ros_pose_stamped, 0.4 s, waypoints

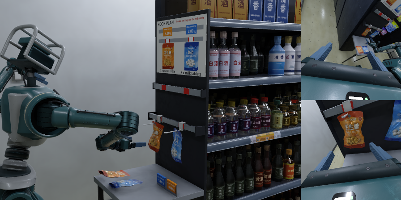R 517 -76 193, 97 18 -15, 18 -98 -3, 110. L 184 466 484, 76 -43 -49, -32 -90 29, 110. Base. Camera -232 -1504 649, 50 85 -15, 86 -50 0
right_pose: {position: {x: 0.5168, y: -0.0758, z: 0.1930}, orientation: {x: -0.755, y: -0.059, z: -0.649, w: 0.070}}
right_gripper: {position: 0.1100}
left_pose: {position: {x: 0.1838, y: 0.4663, z: 0.4843}, orientation: {x: 0.859, y: -0.074, z: 0.462, w: 0.208}}
left_gripper: {position: 0.1100}
base: {forward: 0.0000, left: 0.0000, turn_left: 0.000}

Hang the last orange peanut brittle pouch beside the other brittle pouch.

right_pose: {position: {x: 0.4521, y: -0.0456, z: 0.1445}, orientation: {x: -0.880, y: -0.037, z: -0.471, w: 0.041}}
left_pose: {position: {x: 0.1839, y: 0.4662, z: 0.4845}, orientation: {x: 0.859, y: -0.074, z: 0.462, w: 0.208}}
base: {forward: -0.0001, left: -0.0001, turn_left: 0.000}
